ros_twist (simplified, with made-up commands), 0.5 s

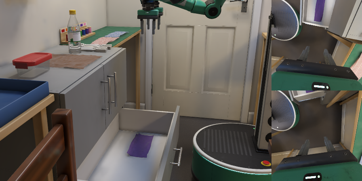R 576 -233 884, 0 0 -100, 100 0 0, 52. L 573 -31 884, 0 1 -100, 100 0 0, 52. Base. Camera 253 1688 1127, 21 -92 -32, -98 -22 0

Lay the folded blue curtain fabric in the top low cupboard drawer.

right_twist: {linear: {x: 0.000, y: 0.004, z: 0.001}, angular: {x: -0.01, y: 0.00, z: 0.00}}
right_gripper: {position: 0.052}
left_twist: {linear: {x: 0.000, y: 0.004, z: 0.000}, angular: {x: -0.01, y: 0.00, z: 0.00}}
left_gripper: {position: 0.052}
cmd_vel: {linear: {x: 0.051, y: -0.077}, angular: {z: -0.001}}
